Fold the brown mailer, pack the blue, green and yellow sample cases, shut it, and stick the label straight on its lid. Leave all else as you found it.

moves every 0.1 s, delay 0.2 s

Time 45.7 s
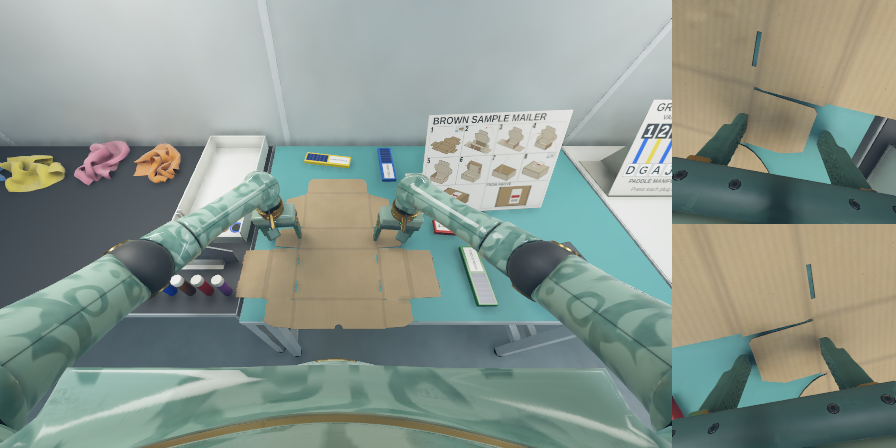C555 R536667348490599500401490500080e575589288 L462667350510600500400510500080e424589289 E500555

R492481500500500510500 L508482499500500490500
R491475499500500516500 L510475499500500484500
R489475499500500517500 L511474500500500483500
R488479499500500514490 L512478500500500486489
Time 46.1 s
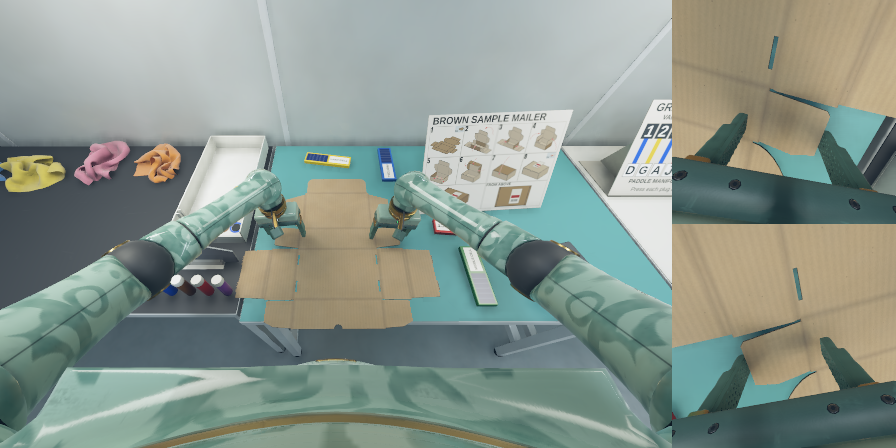C555 R534662348481598500402481500080e579589287 L464661350518598500402518500081e419590287 E500555

R487484500500500509500 L512484500500500491500
R486488500500500505482 L514489499500500495475
R481492500500500503500 L520492499500500496500
R476495500500500503487 L525495500500500497487
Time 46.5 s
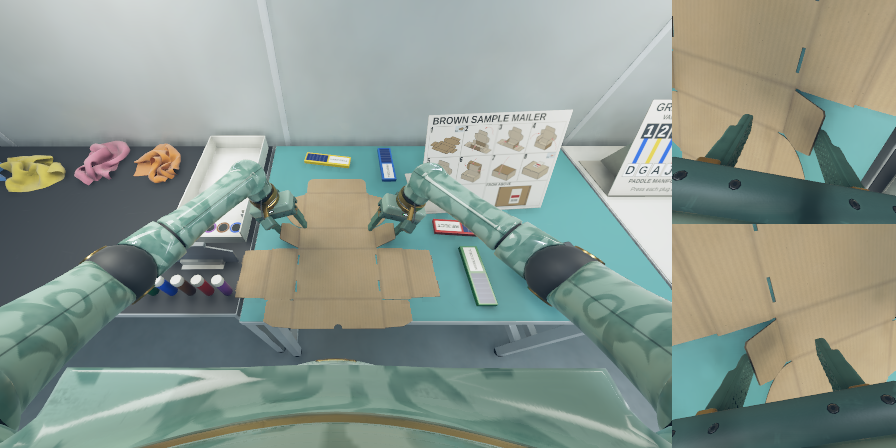C555 R528653348464593500407464500056e582589286 L470653350535594500406535500056e417590287 E500555

R473503499 L526503500
R475512499500500501489 L525512500500500499490
R480520499 L520520500
R486523500 L514524500501500500497
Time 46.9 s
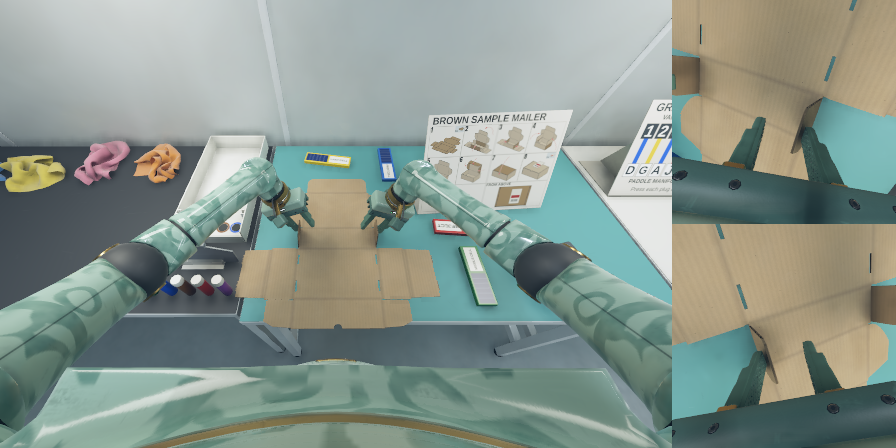C555 R518654348462592500408462500033e575590287 L480654350537593500407537500033e424590288 E500555

R492522500 L507522500
R497518499 L502518500
R500511499 L499511500
R502504500500500499497
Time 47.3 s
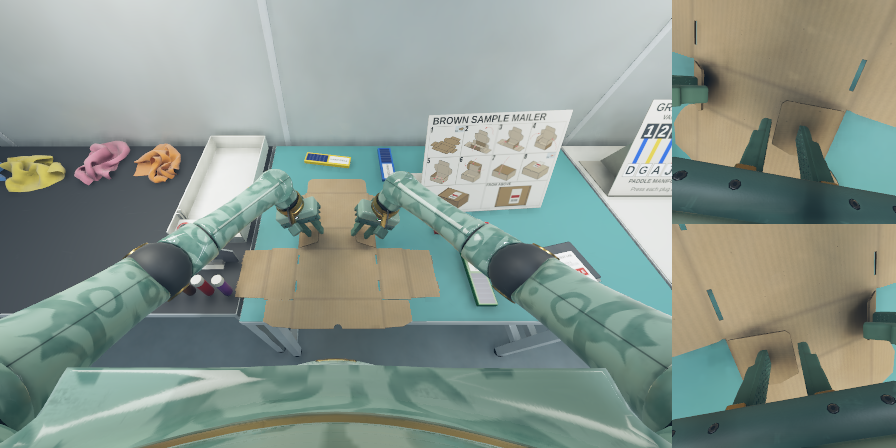C555 R513663348462592500408462500032e568591287 L484663350538593500407538500030e431591288 E500555

hold
hold
R500500500
hold
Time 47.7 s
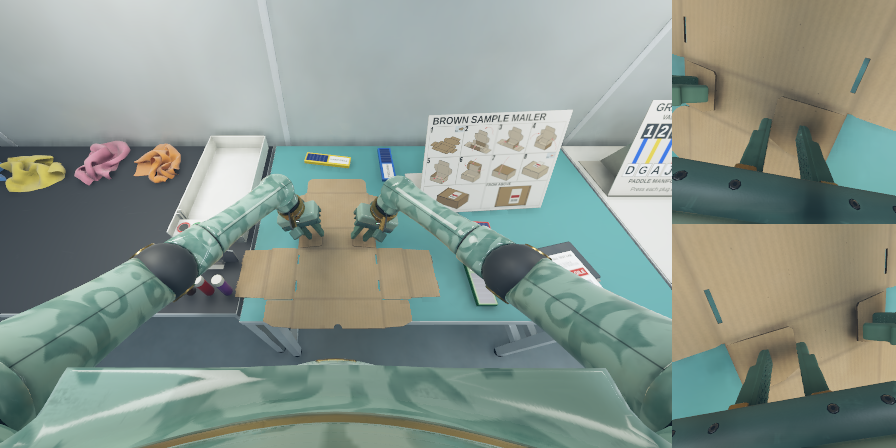C555 R514664348462593499407462500029e567591288 L484664350538593500407538500030e431591288 E500555

hold
R503481499501500498500e514495502 L495481499500500502500e485496502
R507462497501500496500 L490462496500500505500
R516453491500500493500 L482453489500500507500
R523456482500500492512 L476457480499500509512
R525474467500500492500 L474474467499500509500
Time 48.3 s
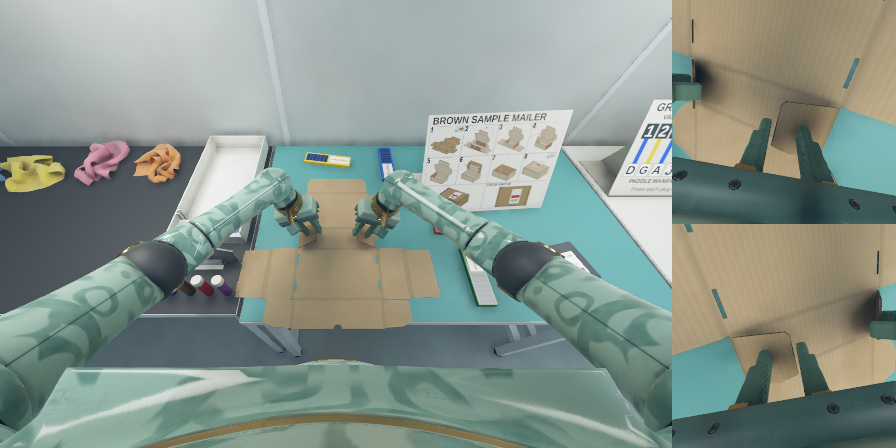C555 R516654347466594500406466500029e577588288 L481654349533594501406533500030e421589288 E500555

R523493454499500493516 L477493454499500507512
R521507444499500493500 L480508443499501506500
R519513440499500494512 L481514439499501506513
R519517439499499494500 L481517438498500506500
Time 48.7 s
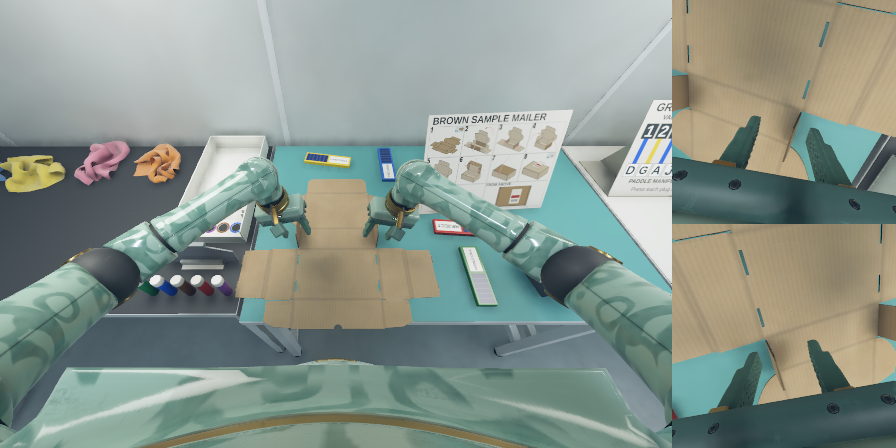C555 R527647330479598501402479500054e593588280 L470647331521598502402521500054e405590280 E500555

R519517440499499494513 L482517439498500506512
R517519444499500495500 L483519443499500506500
R515522450499500495500 L485523449499500505500
R511529464 L490529464499500504500
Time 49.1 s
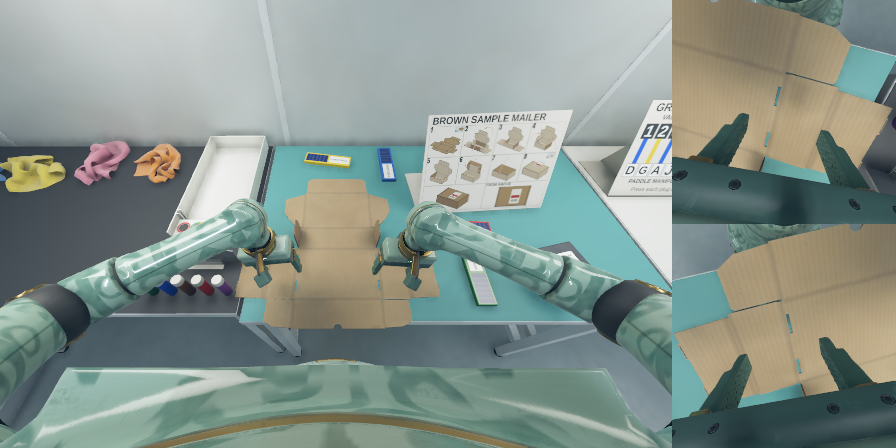C555 R534653308486599501401486499079e604590267 L463653309514599501401514500079e394592267 E500555

R506533479499500498500 L494533479
R503528491 L497528491
R501517497 L498517498
R500507499 L500507500
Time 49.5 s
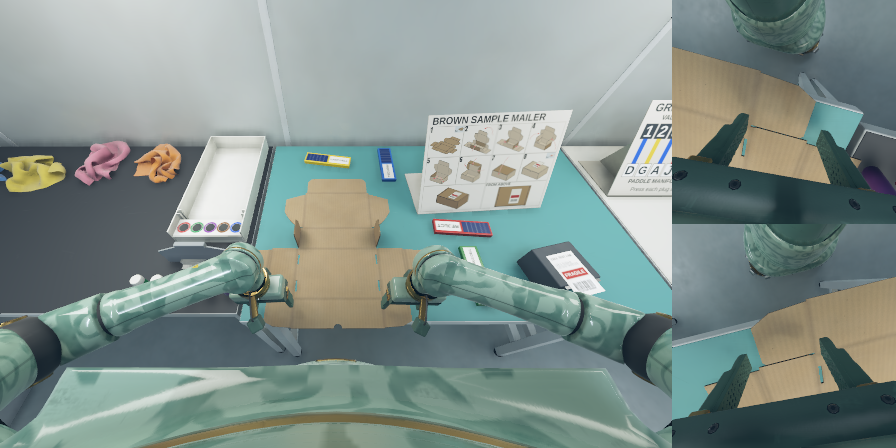C555 R538666294490600500400490500079e605594260 L459666296509600500400509499079e392596259 E500555

L500503499
hold
R500503500500500501500
R499503500 L502503499
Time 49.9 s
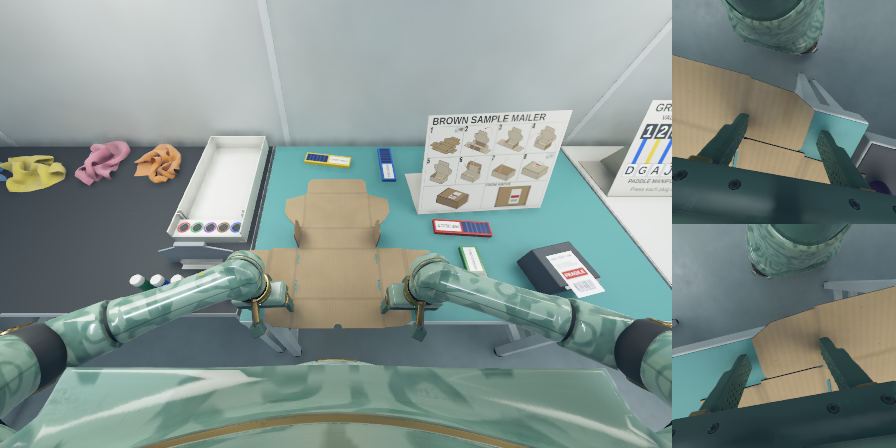C555 R538667295491600500400491500079e604594260 L459668296508600500400508500079e393596259 E500555

R492502500 L509502498
R486501500 L517501497
R484501500 L518500497500501498500
R489500501 L513499498
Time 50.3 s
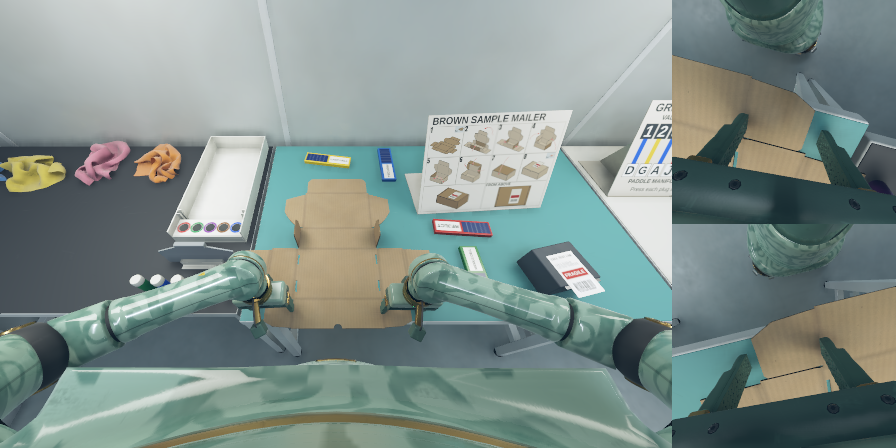C555 R537667294492600500400492500080e602595261 L460668296507600500400507500080e395597260 E500555

R491493500500500505500 L509492499500500496500
R490484500500500508500 L510483499499500492500
R487473500501500514500 L514473499500500486500
R486471499501500517500 L515471499500500483500
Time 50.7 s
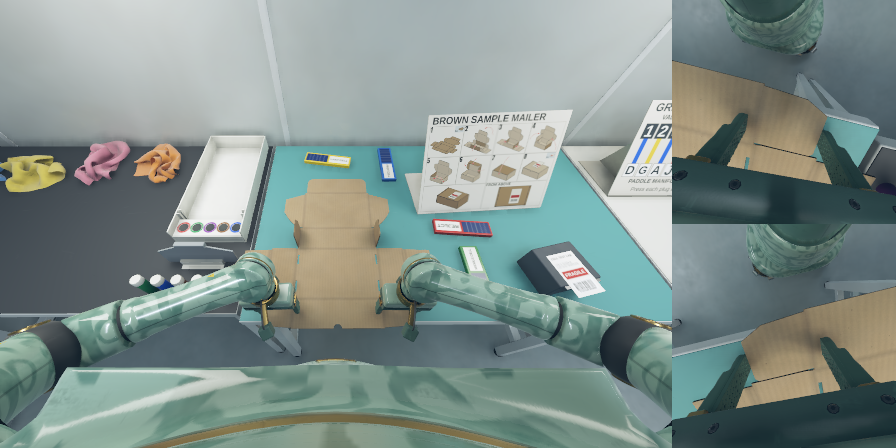C555 R535665294491600500400491500081e603595261 L463665295509600500400509500081e395597260 E500555

R497489499500499508500 L503489499500500492500
R511511499499499496500 L489512499499500504500
R514523500500500491500 L486523500500500509500
R507522500500501493500 L493522500500500507500
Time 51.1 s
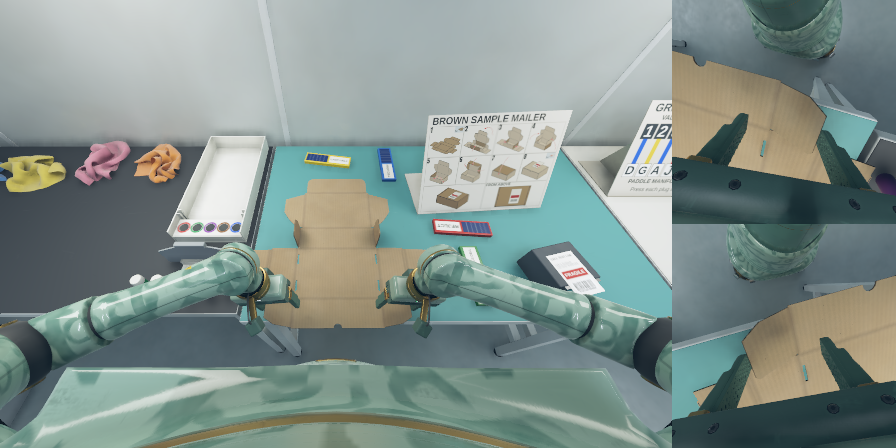C555 R535661294483599500401483500079e607592259 L462661295516599500401516500079e391595259 E500555

R502514500500500496500 L498513499500500504500
L500504500
L500500500
hold
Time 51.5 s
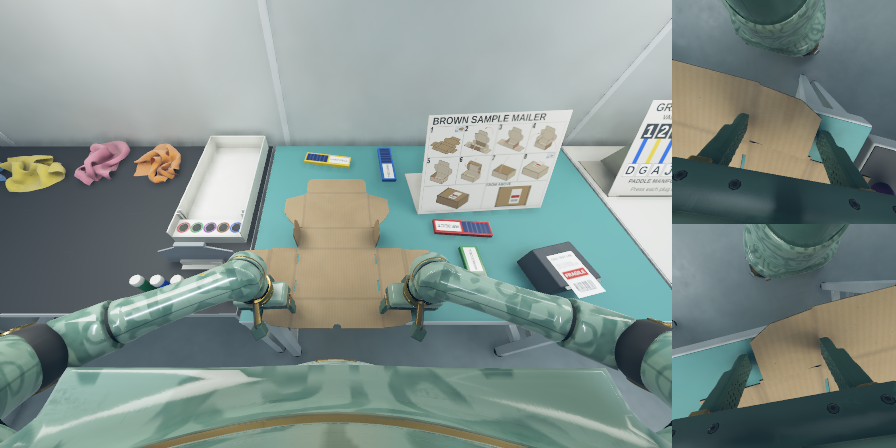C555 R537667294490600500400490500079e604594260 L461667295509600500400509501079e394597259 E500555

R499500500 L501500499
R494500500 L505501500
R490500500500501500500 L510501501
R491496500500501501500 L511496501500500498500
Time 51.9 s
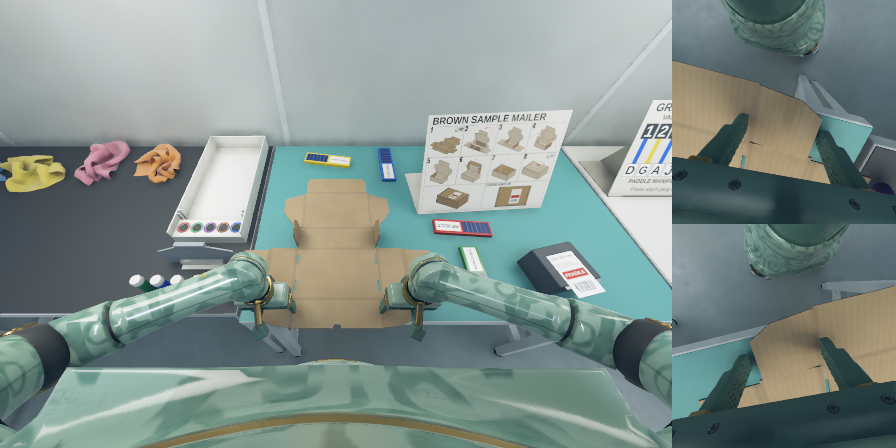C555 R536667295490600500400490500079e603595260 L462667295509600500400509500079e394597260 E500555

R493490500500500504500 L508490500500500495500
R490481499500500511500 L510481499500500489500
R489474499500500517500 L512474499500500483500
R487474499501499518500 L514474499500500482500
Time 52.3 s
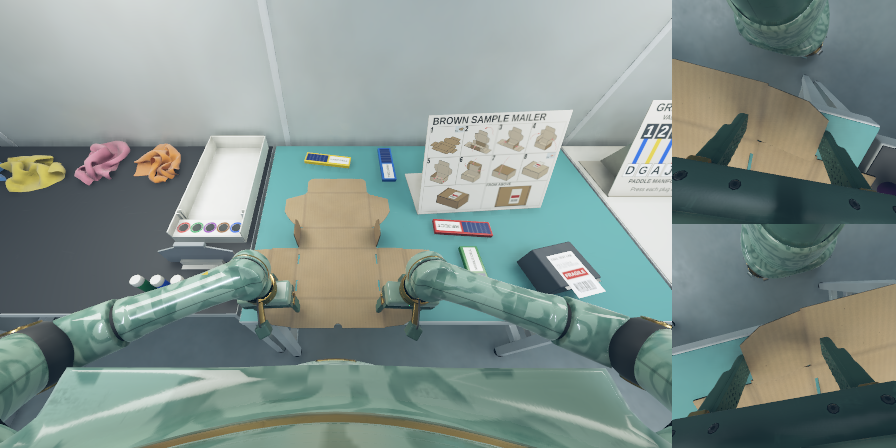C555 R534663295485599500401485501081e605594260 L464663296514599500401514500081e393596260 E500555

R486478499501499515490 L514478499500500485490
R487484500500500510500 L513484500500500490500
R486489500499500505486 L513489500500500495477
R481492500500500503500 L519492500500500497500
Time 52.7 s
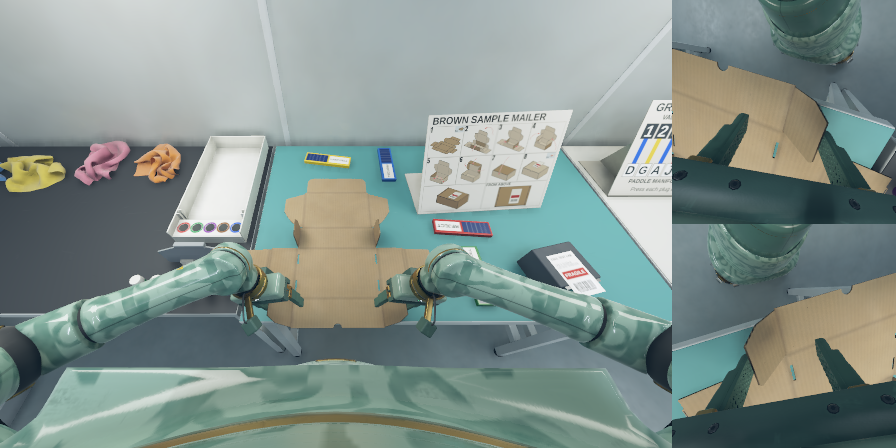C555 R529654295465594500406465500057e610590258 L469654295535594500406535500057e388593258 E500555

R476496500500500503487 L525495500500500497487
R473503500 L527503500
R474511500500500501490 L525512500500500499490
R480519500 L519519500
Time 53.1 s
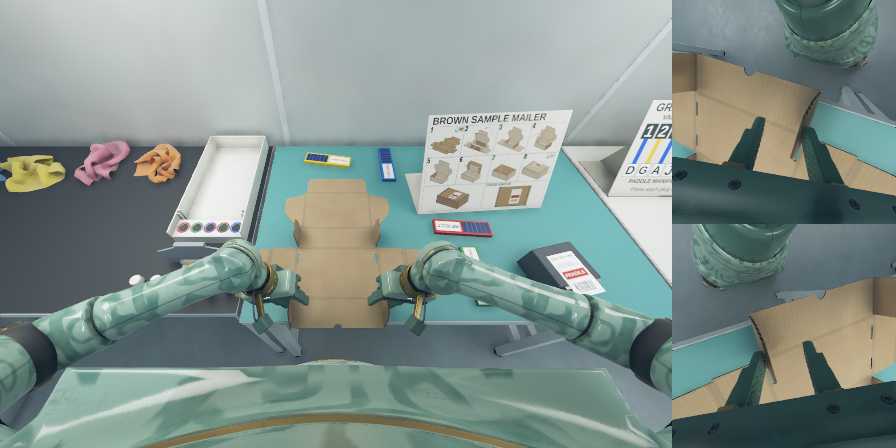C555 R520653295462593500407462500043e604594260 L478653295537593500407537500043e394597260 E500555

R486524499500500500497 L513524499500500500497
R493523499 L507523499
R498518499 L502518500
R500510500 L500510500
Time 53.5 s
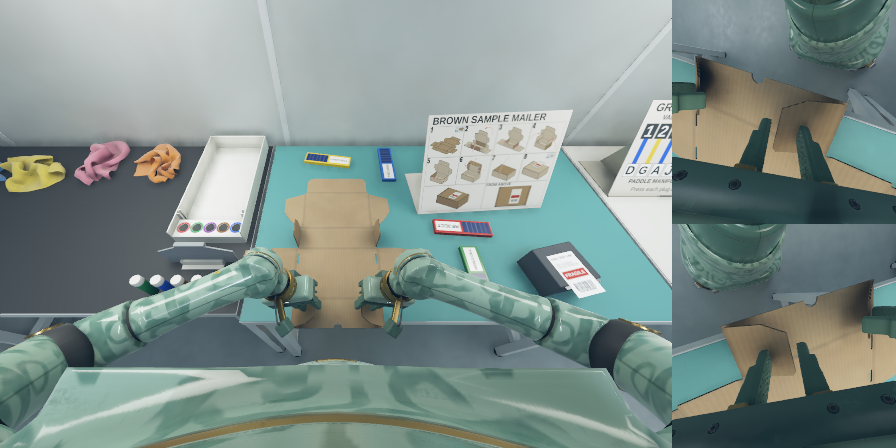C555 R513661295462593500407462500030e597599260 L485662295537593499407537500030e401601260 E500555

hold
hold
hold
R504483501500500498500 L497484500500499502500
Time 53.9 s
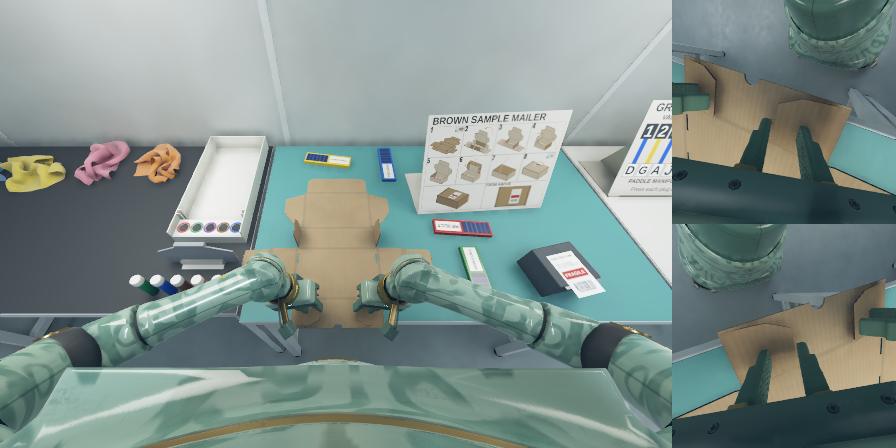C555 R513664295462593500407462500030e597600260 L485664295538593500407538501030e402602259 E500555

R508466502500500496500 L493466502500499504500
R515457507501499494500 L486457507500500506500
R523459511500499492509 L477458511500500508514
R533472518500500492500 L469471517500500508500
